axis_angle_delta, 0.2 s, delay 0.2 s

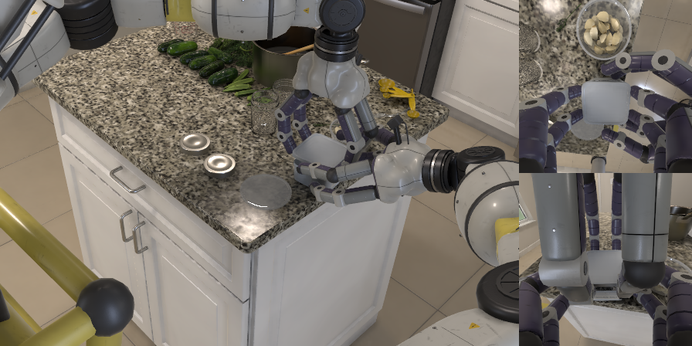R 854 17 961, -11 91 -39, 99 11 0, 130, tips 29 -78 234, 29 78 234, -29 57 235, -29 -57 236. L 853 39 987, 0 0 -100, 11 -99 0, 97, tips 30 62 234, 29 -60 234, -29 -61 234, -29 63 234. Camera -31 -562 1783, 58 51 -64, 69 -73 4

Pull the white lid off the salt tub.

right position: 0.0 0.0 0.0; rotation: 0.04 -0.98 -0.19 0.1; gripper: 13.0; index: 0.0 0.0 0.0; middle: 0.0 -1.2 -0.1; ring: 0.0 1.1 -0.1
left position: -0.1 0.9 5.1; rotation: 0.70 0.70 0.14 0.1; gripper: 8.2; thumb: 0.0 -2.1 -0.3; index: 0.0 3.1 -0.6; middle: 0.0 3.1 -0.5; ring: 0.0 -3.1 -0.5
